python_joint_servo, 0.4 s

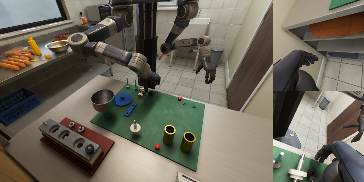R joints 54 74 -104 98 109 -72 -84, 349 -134 875, 1 0 -100, -54 84 0, 42, tips 15 18 125, 24 76 126, 7 75 125, -10 40 66, -21 39 59. L joints 18 -23 10 130 18 -78 -25, 302 270 833, -9 0 -100, -100 0 9, 96, tips 15 12 123, 21 -106 124, 4 -106 125, -13 -107 122, -28 -104 102. Torso joints 591. Base. Camera 898 -341 1321, -76 17 -63, 26 96 -6
right.servo_j([0.934, 1.294, -1.813, 1.711, 1.909, -1.250, -1.471])
right.gripper.move(0.042)
right.move_thumb(0.015, 0.018, 0.125)
right.move_index(0.024, 0.076, 0.126)
right.move_middle(0.007, 0.075, 0.125)
right.move_ring(-0.010, 0.040, 0.066)
right.move_little(-0.021, 0.039, 0.059)
left.servo_j([0.307, -0.403, 0.171, 2.264, 0.306, -1.359, -0.436])
left.gripper.move(0.096)
left.move_thumb(0.015, 0.012, 0.123)
left.move_index(0.021, -0.106, 0.124)
left.move_middle(0.004, -0.106, 0.125)
left.move_ring(-0.013, -0.107, 0.122)
left.move_little(-0.028, -0.104, 0.102)
torso.move(0.591)
base.move(0.000, 0.000, 0.000)

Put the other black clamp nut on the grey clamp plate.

right.servo_j([0.934, 1.293, -1.810, 1.702, 1.910, -1.253, -1.477])
right.move_index(0.023, 0.076, 0.126)
right.move_ring(-0.010, 0.041, 0.065)
base.move(0.000, 0.000, -0.001)
